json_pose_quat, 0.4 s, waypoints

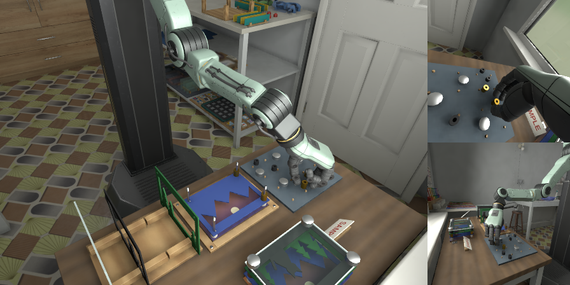R 749 128 755, 0 0 -100, 62 79 0, 21, tips 19 36 149, 31 76 150, 8 76 150, -13 48 80. Base. Camera 1057 -388 1304, -65 45 -61, 57 82 1
{"arm": {"position": [0.749, 0.128, 0.755], "rotation": [0.001, 0.325, 0.946, 0.000], "gripper": 0.021, "thumb": [0.019, 0.036, 0.149], "index": [0.031, 0.076, 0.150], "middle": [0.008, 0.076, 0.150], "ring": [-0.013, 0.048, 0.080]}, "base": [0.000, 0.000, 0.000]}

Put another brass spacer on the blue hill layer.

{"arm": {"position": [0.749, 0.128, 0.751], "rotation": [0.001, 0.326, 0.945, 0.000], "gripper": 0.018, "thumb": [0.019, 0.038, 0.149], "index": [0.031, 0.073, 0.150], "middle": [0.008, 0.075, 0.150]}}
